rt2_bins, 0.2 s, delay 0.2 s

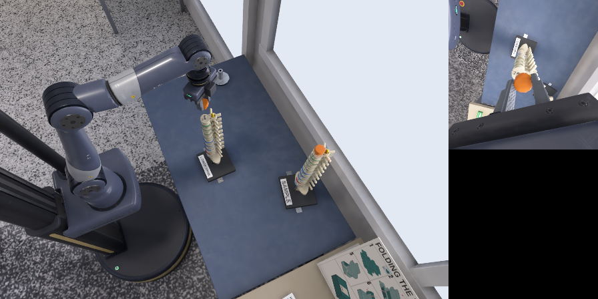R 515 17 489, 0 0 -100, 81 58 0, 30. Base. Camera 382 -516 1287, 14 40 -91, 92 -40 -3

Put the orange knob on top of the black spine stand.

0 128 127 128 128 128 128 255 128 128 128
